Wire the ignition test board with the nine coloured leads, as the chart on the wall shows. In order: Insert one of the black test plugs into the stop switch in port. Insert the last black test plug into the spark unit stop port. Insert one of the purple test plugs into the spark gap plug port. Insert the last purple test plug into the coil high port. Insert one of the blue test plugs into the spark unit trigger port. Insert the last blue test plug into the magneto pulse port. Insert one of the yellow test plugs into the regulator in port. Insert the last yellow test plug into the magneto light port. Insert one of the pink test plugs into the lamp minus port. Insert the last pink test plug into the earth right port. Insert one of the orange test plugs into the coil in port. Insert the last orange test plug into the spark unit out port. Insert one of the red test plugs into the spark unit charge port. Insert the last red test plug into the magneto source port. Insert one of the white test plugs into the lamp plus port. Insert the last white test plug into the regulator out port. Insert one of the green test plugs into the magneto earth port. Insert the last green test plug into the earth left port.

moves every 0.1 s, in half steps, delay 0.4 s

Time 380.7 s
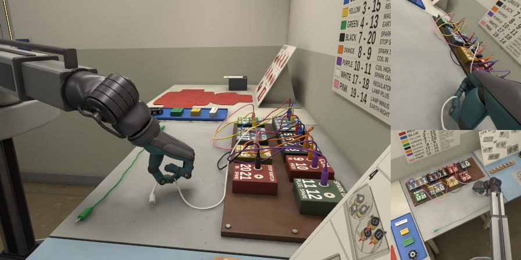C517 R487572392499600499589501545000t518541602i520551602m507533570r492529564l483531557e444520392

hold
hold
hold
hold
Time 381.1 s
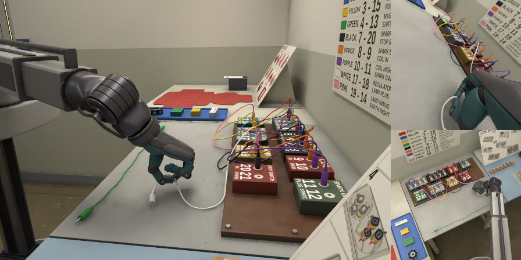C517 R487572392499600499589501545000t518541602i520551602m507533570r492529564l483531557e444520392

hold
hold
hold
hold
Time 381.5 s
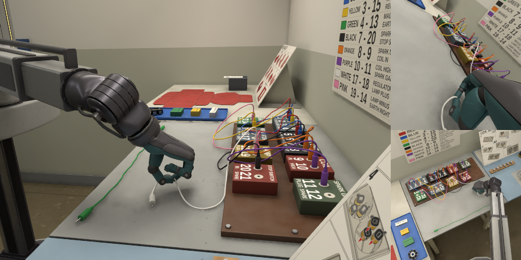C517 R487572392499600499589501545000t518541602i520551602m507533570r492529564l483531557e444520392

hold
hold
hold
hold
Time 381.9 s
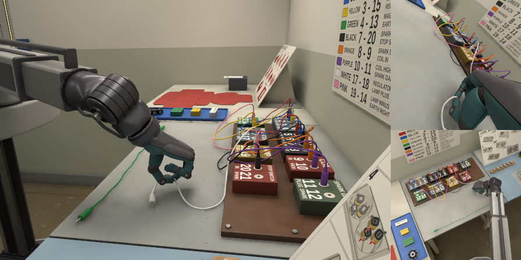C517 R487572392499600499589501545000t518541602i520551602m507533570r492529564l483531557e444520392

hold
hold
hold
Rt501509495i502491493
Rt501504498i501496497m500500504r499500503l500500502
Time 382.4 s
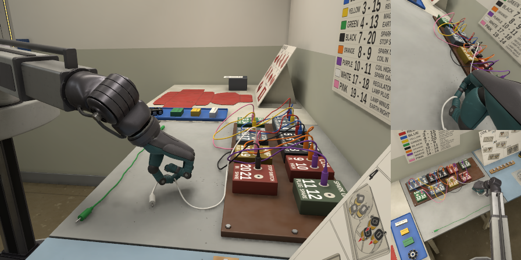C517 R487572392499600499589501545000t518541602i520551602m507533570r492529564l483531557e444520392

Rt500496501i499507501m500501506r499501507l500500508
Rt500492500i498513503m499502513r500500509l500500511
Rt499490502i498514503m499503512r500502509l500501510
Rt500492502i498509502m499501507r500502506
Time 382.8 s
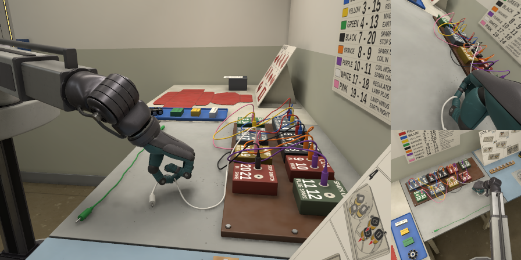C517 R487572392499600499589501545000t518541602i520551602m507533570r492529564l483531557e444520392

Rt500496501i499503501m500501503r499501503l500501504
Rt500499500m500501503
R500494500
R499476498500504500500
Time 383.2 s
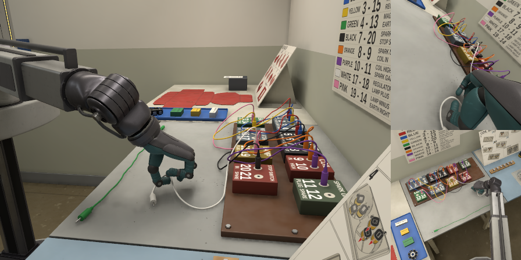C517 R487572392499600499589501545003t517532604i518564605m506535583r492530576l482531567e444520392

R497460497500510500500
R492458493500518500500
R489464490500524500500
R490474492500522500500
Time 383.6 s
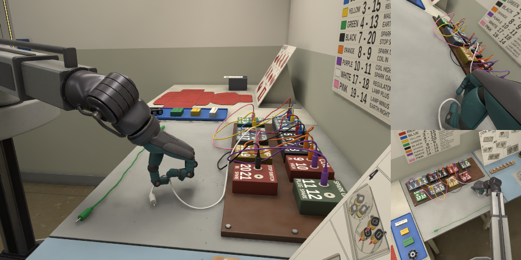C517 R487571392499600499590501545006t517530604i518566605m506536587r491531578l482532570e444520392

R493482494500518500500
R496492495500510500500
R499498498
R502500499
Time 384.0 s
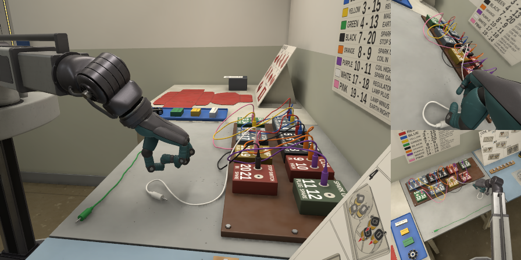C517 R485562391499600499595501531006t517530604i518566605m506536587r491531578l482532570e441513394

hold
hold
R499502498494494496500
R498504496490490492500
R496506495485486487500
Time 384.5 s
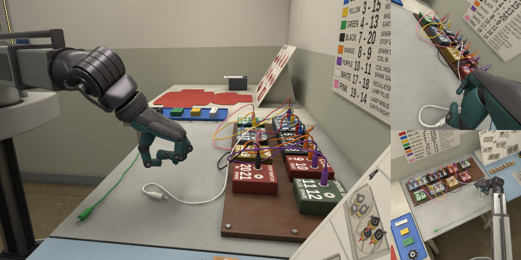C517 R484560390499600499597501525006t517530604i518566605m506536587r491531578l482532570e439511395

R494506496480482485500
R494506496479480483500
R495506494479478483500
R495506494477478484500
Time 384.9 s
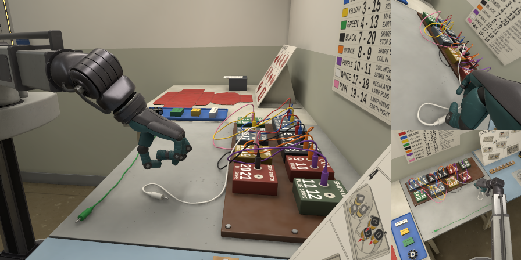C517 R484561389504600494595498531006t517530604i518566605m506536587r491531578l482532570e437512395

R494508496477480484500
R494508496478480481500
R493508494478478481500
R493508494477478484500
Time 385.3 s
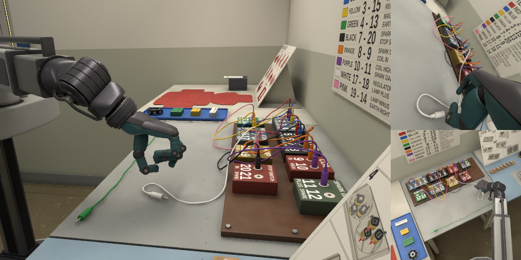C517 R483562388519596480588492546006t517530604i518566605m506536587r491531578l482532570e432515397

R494508496477478484500
R494508496479478483500
R493508494479480483500
R493508494477480484500
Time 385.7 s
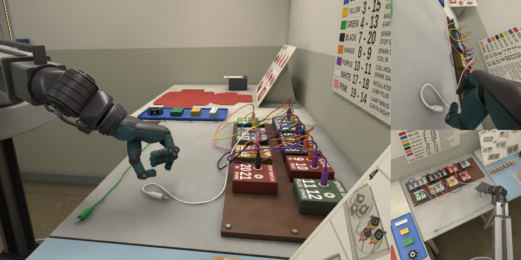C517 R482563386536588469578490561006t517530604i518566605m506536587r491531578l482532570e426519398

R494508496476478482500
R494508496479478483500
R493508494480480485500
R496506495483482486500
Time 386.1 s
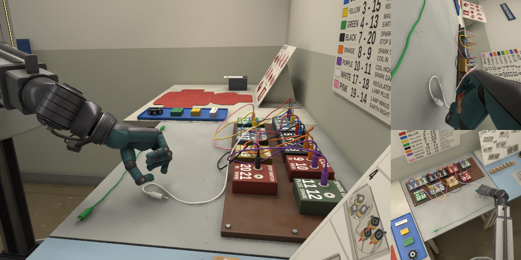C517 R481564385553576462566491575006t517530604i518566605m506536587r491531578l482532570e421523398

R496506495483484488500
R498506495487488491500
R498504496490490493500
hold
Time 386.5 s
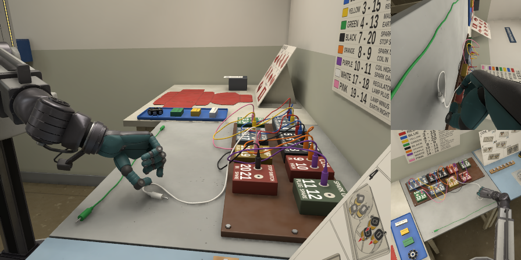C517 R480565384568562461552497585006t517530604i518566605m506536587r491531578l482532570e416528397

hold
R501502502
R498510501501494502500
R498518501502490505500
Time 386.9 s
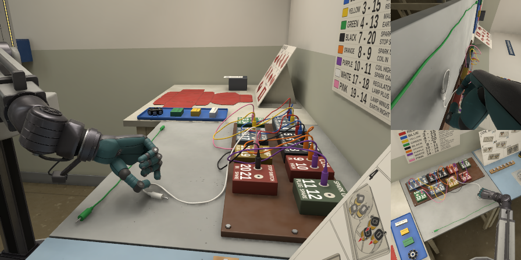C517 R479566383575554462545501590006t517530604i518566605m506536587r491531578l482532570e414531395

R497526499502490505500
R497532499502490504500
R500530500
R502524499
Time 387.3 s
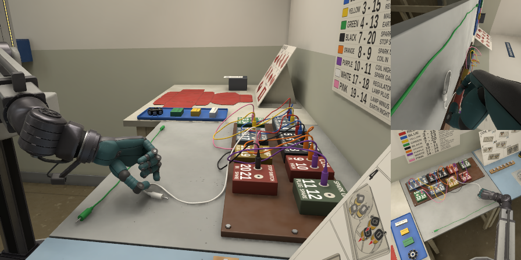C517 R479567384576555464542501591006t517530604i518566605m506536587r491531578l482532570e414532394

R502514499501500502500
hold
R500504500
hold
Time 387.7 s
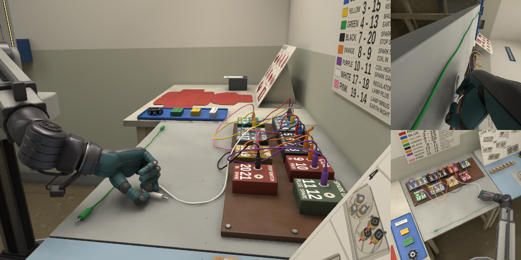C517 R479574384576557469537501593006t517530604i518566605m506536587r491531578l482532570e415536391

hold
R502504499
Rt500502500i500498499
R502506499t501505500i501495499
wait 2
Ri501495499
Rt500501500i501495499
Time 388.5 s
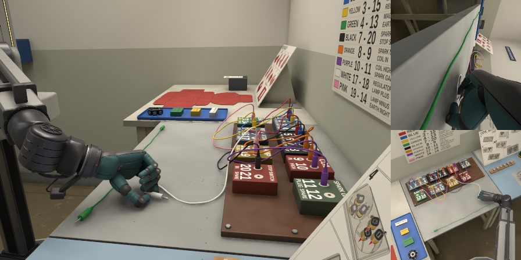C517 R478574384576557470537500593006t517530604i518566605m506536587r491531578l482532570e415538391

Rt500501500
Rt500502500i501495499
Rt500502500
Rt500502500
Rt500502500i501495498
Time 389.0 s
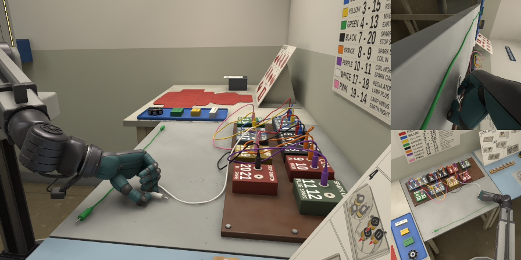C517 R478574384576557470537500593000t517535604i518564605m506536587r491531578l482532570e416538391

hold
Rt500502500
Rt501498500i501495499
Rt501499499i501498499m500500499
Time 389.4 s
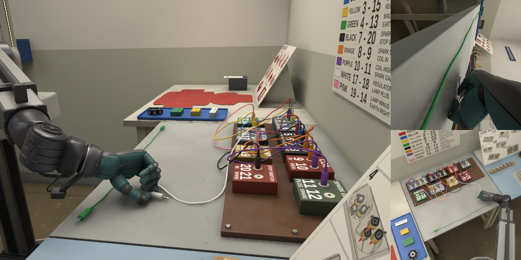C517 R478574384576557470537500593000t517537604i518563605m506536587r491531578l482532570e416538391

Rt501501498i501495498m500499497r500499497l501500499
Rt501505497i502493496m500498496r501499496l501499496
Rm500498496l502499496
R501504497m500498496r500499496l502500496
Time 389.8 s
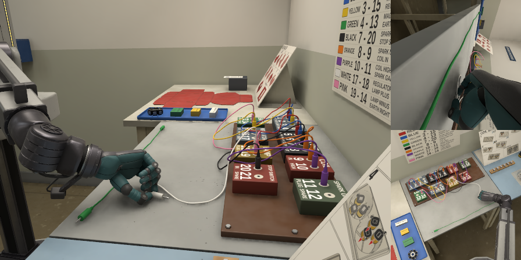C517 R478574384576557470537500593000t517538604i518562605m506536587r491531578l482532570e416538391

R501498497i501494498m500498496r500499496l502500496
R501492497t500504498m500499496r500499496l501499496
R501482497i500497499m500499496r500499496l500499496
R502478499t500503498i499499500m500499496r500499496
